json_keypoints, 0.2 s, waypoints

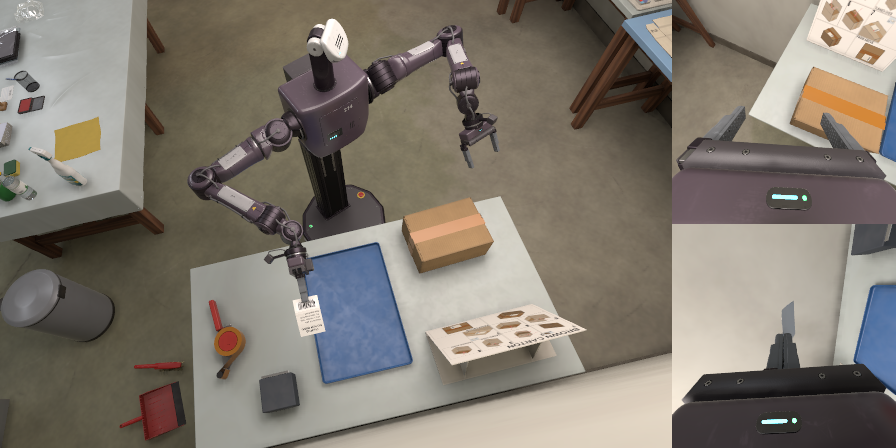R 609 -445 387, 91 -35 -24, -23 9 -97, 0. L 512 364 330, 64 0 -77, 0 -100 0, 110. Base. Camera 982 -440 1492, -43 17 -89, 54 83 -10
{"right": {"points": [500.3, -402.8, 415.9, 611.2, -445.6, 396.7, 606.6, -443.9, 377.2]}, "left": {"points": [435.5, 363.9, 422.7, 512.5, 299.2, 330.5, 511.9, 429.2, 330.4]}, "base": [0.0, 0.0, 0.000]}

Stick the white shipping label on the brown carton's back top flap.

{"right": {"points": [500.2, -401.7, 416.4, 611.1, -444.4, 397.1, 606.6, -442.6, 377.7]}, "left": {"points": [435.4, 364.9, 422.3, 512.4, 300.3, 330.0, 511.8, 430.3, 330.1]}, "base": [1.8, 38.5, 0.000]}
